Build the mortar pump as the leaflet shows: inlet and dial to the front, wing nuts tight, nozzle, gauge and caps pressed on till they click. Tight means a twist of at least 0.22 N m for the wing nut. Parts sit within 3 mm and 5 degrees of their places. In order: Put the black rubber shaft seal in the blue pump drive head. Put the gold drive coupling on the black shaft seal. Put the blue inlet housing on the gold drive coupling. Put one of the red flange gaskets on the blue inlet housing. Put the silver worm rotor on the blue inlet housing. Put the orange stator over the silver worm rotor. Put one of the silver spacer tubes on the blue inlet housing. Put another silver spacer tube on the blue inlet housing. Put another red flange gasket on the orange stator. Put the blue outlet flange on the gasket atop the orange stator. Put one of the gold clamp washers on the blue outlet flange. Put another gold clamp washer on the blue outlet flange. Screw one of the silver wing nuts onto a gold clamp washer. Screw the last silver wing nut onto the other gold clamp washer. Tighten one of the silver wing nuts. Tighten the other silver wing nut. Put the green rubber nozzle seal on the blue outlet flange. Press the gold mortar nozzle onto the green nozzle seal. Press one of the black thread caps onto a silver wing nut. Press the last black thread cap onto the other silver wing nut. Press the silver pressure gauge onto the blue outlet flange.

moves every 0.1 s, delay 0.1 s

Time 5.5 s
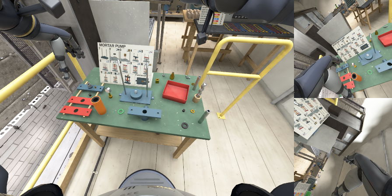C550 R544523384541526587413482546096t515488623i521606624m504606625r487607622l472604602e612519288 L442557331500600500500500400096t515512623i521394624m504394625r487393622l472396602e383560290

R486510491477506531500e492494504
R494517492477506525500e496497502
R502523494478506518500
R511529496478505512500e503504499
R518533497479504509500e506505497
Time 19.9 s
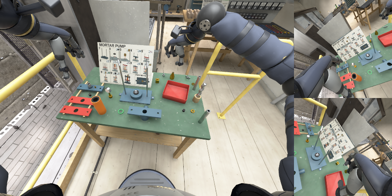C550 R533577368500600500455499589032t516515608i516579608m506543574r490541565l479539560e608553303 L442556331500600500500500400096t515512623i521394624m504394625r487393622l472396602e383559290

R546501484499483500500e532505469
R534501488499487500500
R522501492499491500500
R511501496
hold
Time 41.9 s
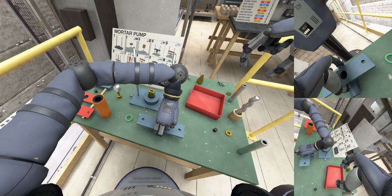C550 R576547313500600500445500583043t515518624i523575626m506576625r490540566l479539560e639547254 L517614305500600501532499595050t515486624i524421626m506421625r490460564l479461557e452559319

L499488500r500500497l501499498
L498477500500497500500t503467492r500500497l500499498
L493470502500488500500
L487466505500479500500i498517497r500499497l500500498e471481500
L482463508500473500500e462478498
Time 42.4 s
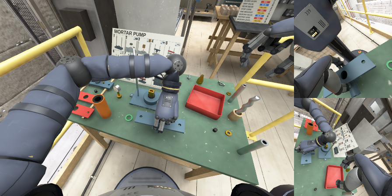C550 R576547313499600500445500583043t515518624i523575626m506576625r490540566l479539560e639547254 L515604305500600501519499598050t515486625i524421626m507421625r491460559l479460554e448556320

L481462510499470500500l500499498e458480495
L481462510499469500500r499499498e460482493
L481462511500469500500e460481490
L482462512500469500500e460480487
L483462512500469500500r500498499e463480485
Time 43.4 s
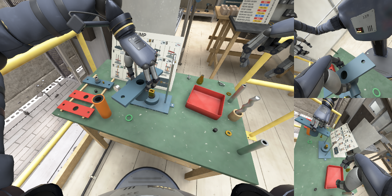C550 R576547313500600500445500583043t515518624i523575626m506576625r490540566l479539560e639547254 L497563320500600500417500555050t515486625i524421626m507421625r490457556l478459551e409533307

L495465519500469500500e489478484
L498471520500469500500e493478486
L500479521500469500500e495480487
L503488520500469500500e499481489
L506494520501469500500e501482490
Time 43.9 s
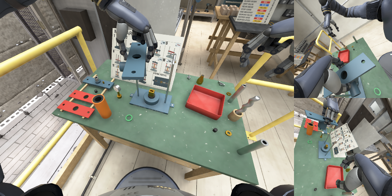C550 R576547313500600500445500583043t515518624i523575626m506576625r490540566l479539560e639547254 L495549330500600499400500505050t515486625i524421626m507421625r490457556l478459551e404522299

L509497519501469500500e505480491
L511498518500469500500e510477491
L512498517500469500500
L513498517501469501500
L514498516501469501500
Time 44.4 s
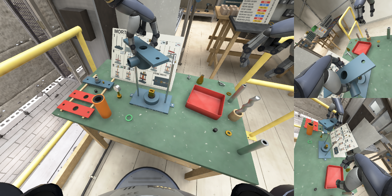C550 R576547313500600500445500583043t515518624i523575626m506576625r490540566l479539560e639547254 L500547341500600499415500447050t515486625i524421626m507421625r490457556l478459551e408510294

L514498515501469500500e530472492
L514498514501470500500e534473492
L513498513500472500500e535478494
L510498510500479501500e529485496
L507498506501487501500e520491497
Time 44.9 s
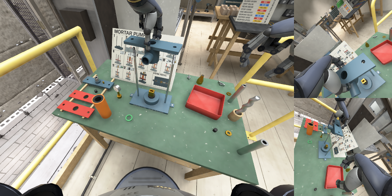C550 R576547313500600500445500583043t515518624i523575626m506576625r490540566l479539560e639547254 L507547349501600499457499410050t515486625i524421626m507421625r490457556l478459551e424497291

L503499502501493500500e510495498
hold
hold
hold
L500506501499501501500
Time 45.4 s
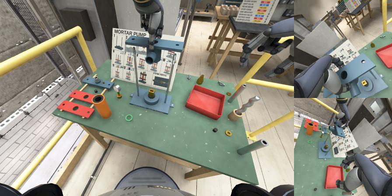C550 R576547313500600500445500583043t515518624i523575626m506576625r490540566l479539560e639547254 L509547351500600500469500405050t515486625i524421626m507421625r490457556l478459551e429495290

L499513501
L499513500499501500500
L499509500
L500506500500500500500
L500505499
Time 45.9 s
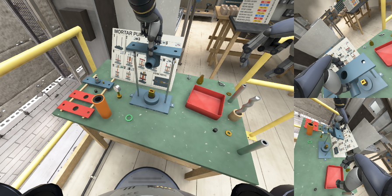C550 R576547313500600500445500583043t515518624i523575626m506576625r490540566l479539560e639547254 L509553351500600499468498405050t515486625i524421626m507421625r490457556l478459551e429496292

L500503499
L500500499
hold
hold
hold
hold
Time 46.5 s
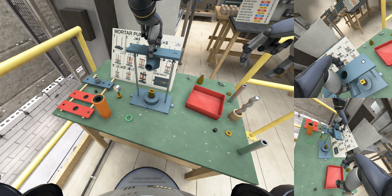C550 R576547313500600500445500583043t515518624i523575626m506576625r490540566l479539560e639547254 L509555351499600499468498405050t515486625i524421626m507421625r490457556l478459551e429497292

hold
L500497499
hold
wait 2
L500509500e502500501
L500519500e503502503
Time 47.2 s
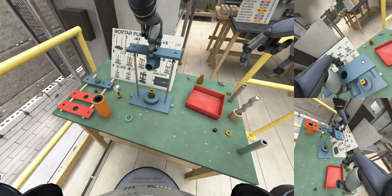C550 R576547313500600500445500583043t515518624i523575626m506576625r490540566l479539560e639547254 L509554351499600499468498405050t515486625i524421626m507421625r490457556l478459551e429497292

L500524500e502504505
L500525500e502505505
L499525499e503505506
L499524499e503505506
L500524499e504505506
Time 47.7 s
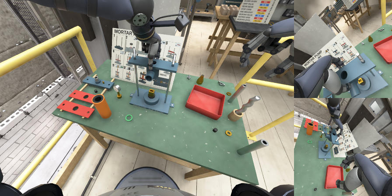C550 R576547313500600500445500583043t515518624i523575626m506576625r490540566l479539560e639547254 L509569351499600499468498405050t515486625i524421626m507421625r490457556l478459551e430499295

L500525499e505506507
L500524500e505507507
L500523500500500500500
L499525499e501513511
L500525499e498517514
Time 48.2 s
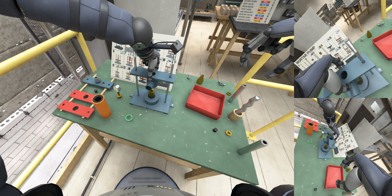C550 R576547313500600500445500583043t515518624i523575626m506576625r490540566l479539560e639547254 L509583351499600498468498405050t515486625i524421626m507421625r490457556l478459551e432502299

L500524500e499517513
L500524500e499518512
L500524499e498521513
L499523499
L499520499
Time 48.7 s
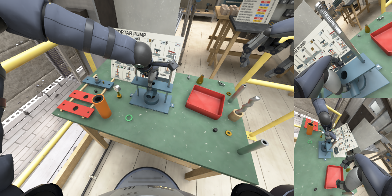C550 R576547313500600500445500583043t515518624i523575626m506576625r490540566l479539560e639547254 L509596351499600498468498405050t515486625i524421626m507421625r490457556l478459551e431513306

L500516499
L500508500
L500501500
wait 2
Lt500483497i499509499m500509498
Lt500499500i500500501m500501500
Lt500501500i500498500m500499500
L499497500t500502500i500497500m500497500
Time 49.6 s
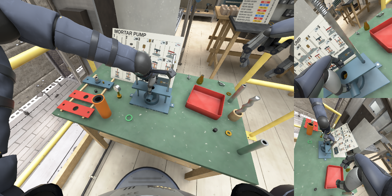C550 R576547313500600500445500583043t515518624i523575626m506576625r490540566l479539560e639547254 L509603351499600499468498405052t515488624i524421626m507421626r490457556l478459551e432517309

L500489499t500503500i500496500m500496500
L500481498t500507500i500493500m500493500r500501502l500501502
L497482490t500510500i500490500m500490500r500504503l500501504
L492487481t500507500r500501505l500501503e490486489
L483491469r500501504l501501505e483484485
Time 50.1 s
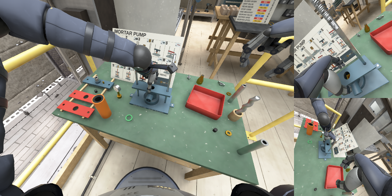C550 R576547313500600500445500583043t515518624i523575626m506576625r490540566l479539560e639547254 L508597349499600499468498405068t515495625i524412626m507412626r490459558l478460553e430514306

L474492461
L463492463r500499504l501501503
L455492468t500499500r500499503l500500502e455493473
L449493477r500500502e450498468
L446493485r500501502l500500501e441513466
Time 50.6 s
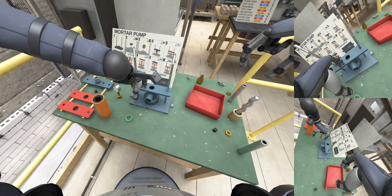C550 R576547313499600500445500583043t515518624i523575626m506576625r490540566l479539560e639547254 L495593333499600499468499405076t515499625i524408626m507408626r490459563l479461558e413507295

L444493492e435531465
L442493498e437540462
L442495501e444546459
L443497502500500501500e453545455
L443501504e464544455
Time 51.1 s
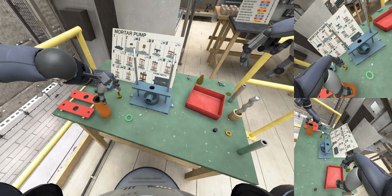C550 R576547313500600500445500583043t515518624i523575626m506576625r490540566l479539560e639547254 L462589327500600499468499405075t515498625i524408626m507408626r490460566l479461560e380524275

L444505506500499500500e472545457
L446515507
L449523507
L452529507501500501500
L455532507
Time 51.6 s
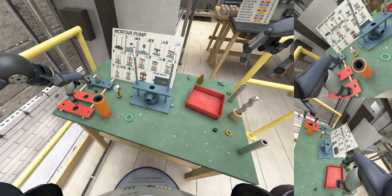C550 R576546313500600500445500583043t515518624i523575626m506576625r490540566l479539560e639547254 L431594331500600499469499405075t515498625i524408626m507408626r490460566l479461560e366547252

L458532507
L462529506
L471522505
L481514503
L491506501
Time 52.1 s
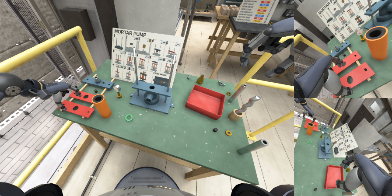C550 R576546313500600500445500583043t515518624i523575626m506576625r490540566l479539560e639547254 L410610334500600500469500405075t515498625i524408626m507408626r490460566l479461560e364557241

hold
L500500500
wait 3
L501500500
hold
hold
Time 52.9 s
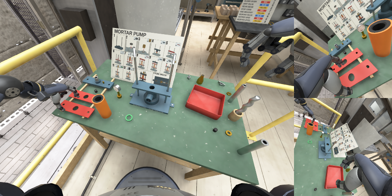C550 R576546313500600500445500583043t515518624i523575626m506576625r490540566l479539560e639547254 L407612334500600500469500405075t515498625i524408626m507408626r490460566l479461560e364557241

hold
L501511500t500497500i500503500m499503500
L501521500
L500523500500500499500
L500521500t500496500i500500499m500502500
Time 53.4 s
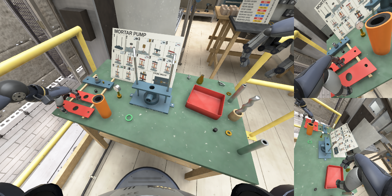C550 R576546313500600500445500583043t515518624i523575626m506576625r490540566l479539560e639547254 L408616334499600500469499405071t515496625i524410626m506410626r490460566l479461560e364557241

L501517500t500487500i500504500m500506499r500500498l500500498
L500512500t500497500i500501500m500502500r499500500l501500500
L500506499t500504500m500498500r500500501
Lt499508500l500500501
L500500500t500505500
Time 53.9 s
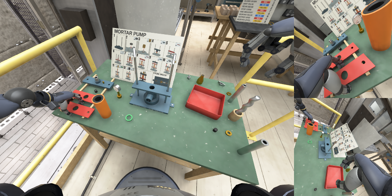C550 R576546313500600500445500583043t515518624i523575626m506576625r490540566l479539560e639547254 L408625334500600500469500405063t515491625i524412626m506413625r490460566l479461559e364557243

Lt500501500
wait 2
Lt500496500i500504500m500505500
hold
Li500504500m500505500
Lt500497500i500504500m500505500
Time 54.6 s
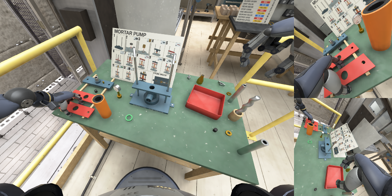C550 R576546313500600500445500583043t515518624i523575626m506576625r490540566l479539560e639547254 L408625334500600500469500405062t515492625i524415626m506415625r490460566l479461560e364557243

Lt500497500i500504500m500505500
Lt500497500i500505500m500505500
Lt500496500i500505500m501500500
Lt500501500i500505500m500499500
Lt500496499i500502499m500503499
Lt500487499i500506499m500508499r500500498l500500498
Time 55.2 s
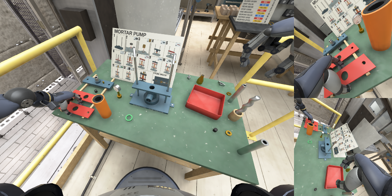C550 R576546313500600500445500583043t515518624i523575626m506576625r490540566l479539560e639547254 L408625334500600500469500405054t515490625i524421626m506419625r490460566l479461560e364557243

Lt501477497i499509499m500511498r500500497l501500497
Lt502476497i499511499m500511498
Lt502475496i499513498m499512497r500500497l501499497
L500494500m499513497r500500497
L500483500r500500497l500500498
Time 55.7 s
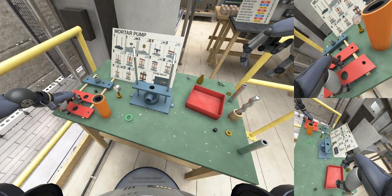C550 R576546313500600500445500583043t515518624i523575626m506576625r490540566l479539560e639547254 L408625334500600500469500405051t515488625i524422626m506422625r490460563l479461557e364557243

L504470500m500512497r500500497l500500498
L509458501
L514451502r500499497l500499498
L518450503
L521454504
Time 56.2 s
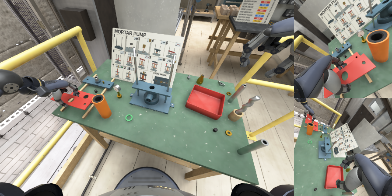C550 R576546313500600500445500583043t515518624i523575626m506576625r490540566l479539560e639547254 L412604335500600500469500405050t515488625i524422625m506422625r491459558l479460553e364556242

L522459504r499499499l500499498
L527462504
L536463506
L543464507r500499499
L545465507
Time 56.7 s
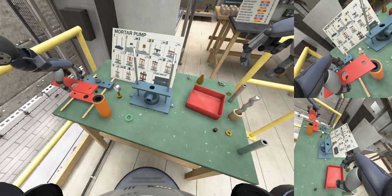C550 R576546313500600500445500583043t515518624i523575626m506576625r490540566l479539560e639547254 L429582338500600500469500405050t515488625i524422625m506422625r490458557l478458551e366546254

L546467507e519466535
L546467508e523464534
L546466508e526465532
L546467507e529467529
L546467507e532468527
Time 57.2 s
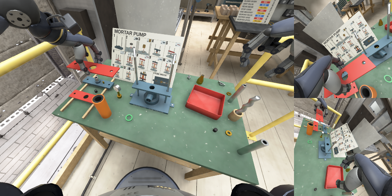C550 R576546313500600500445500583043t515518624i523575626m506576625r490540566l479539560e639547254 L451565341500600500469500405050t515488625i524422625m506422625r490458556l478458551e377528273

L546467507e534470525
L547469507e537471523
L548471508e540473522
L550478509501500500500e543477521
L553489509e545482521
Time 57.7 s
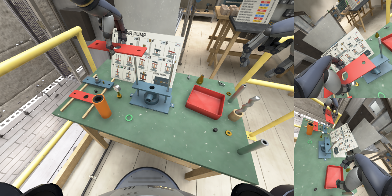C550 R576547313500600500445500583043t515518624i523575626m506576625r490540566l479539560e639547254 L480547346500600500469500405050t515488625i524422625m506422625r490458556l478458551e397511287

L553498508e546487520
L551502508e544491518
L542504507e537496515
L530504505e526498510
L516503502
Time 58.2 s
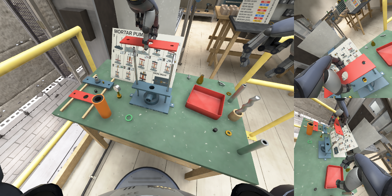C550 R576546313500600500445500583043t515518624i523575626m506576625r490540566l479539560e639547254 L505546350499600500469500405050t515488625i524422625m506422625r490458556l478458551e421505297

L505501500
L500500500
hold
hold
L500509501
